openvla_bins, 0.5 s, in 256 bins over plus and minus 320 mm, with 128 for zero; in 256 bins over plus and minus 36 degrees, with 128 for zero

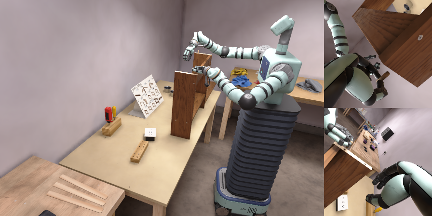R 188 -359 1683, -21 94 26, -62 8 -78, 22, tips 13 22 104, 18 57 105, 3 57 105. L 204 -268 1551, -94 -17 29, -34 44 -83, 0, tips 15 -31 90, 16 -46 91, 5 -38 54. Base. Camera 1787, 4 -88 -47

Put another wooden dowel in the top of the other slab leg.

128 128 128 128 128 128 69 128 128 128 128 128 128 128 128 128 128 130 129 128 128 128 0 128 128 128 128 128 128 128 128 128 128 128 128
